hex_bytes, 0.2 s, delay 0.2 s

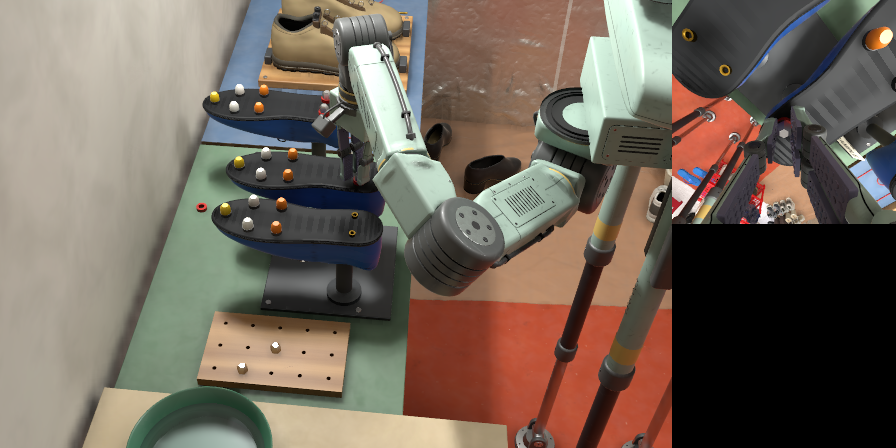R 37 910 1056, 0 100 0, -64 1 77, 14. Base. Camera 1869, 0 70 71, 100 0 0

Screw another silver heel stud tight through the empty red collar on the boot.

7F981280081880AC85FFF800800800
